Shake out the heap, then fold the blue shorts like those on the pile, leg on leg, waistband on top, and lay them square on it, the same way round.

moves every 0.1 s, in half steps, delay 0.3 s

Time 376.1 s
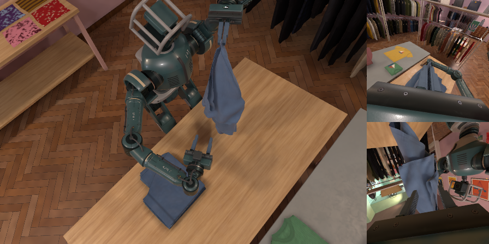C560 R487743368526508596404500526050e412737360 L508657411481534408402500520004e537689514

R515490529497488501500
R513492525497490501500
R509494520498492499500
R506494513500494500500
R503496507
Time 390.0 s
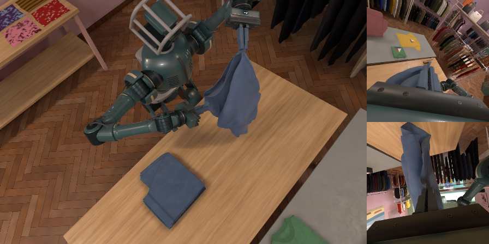C560 R490732398576541551441509581004e375725370 L526664409497541409409461485004e538690516

R493474493479528503500e496482509 L534520496501484520500
R493470493479528503500e501478510 L534522496501484520500
R493468493479528503500e505474510 L534522498504486519500e501502503
R493468493479528503500e511470509 L535520497504486519500
R494468494479528503500e515466510 L533518497503484521500
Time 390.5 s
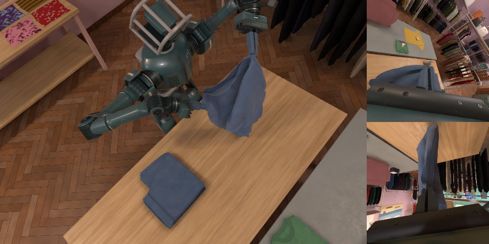C560 R488726396584550520464525590004e371720374 L536669408502544410421445471004e540691517

R495468492479528503500e520462510 L533522497503484521500
R495466492481528504500e522462510 L533522497503484521500
R494466494480524509500e531458511 L528520497501482520500
R494468494480520513500e537456512 L528518497500480519500
R496470495481518519500e543454514 L527516498498480518500
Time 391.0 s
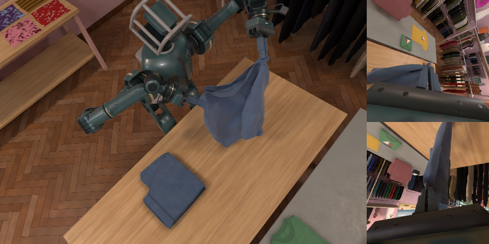C560 R487717394583554486488542590004e374711376 L545675407506548413438433459004e541692517

R495470497480518523500e550454515 L527518498497478519500
R495468497479518525500e553456517 L527518498497476519500
R495466497480516523500e552458519 L527518498497476519500
R497466498480516523500e551462521 L525518497497476519500
R497466498480516523500 L527518498495476518500
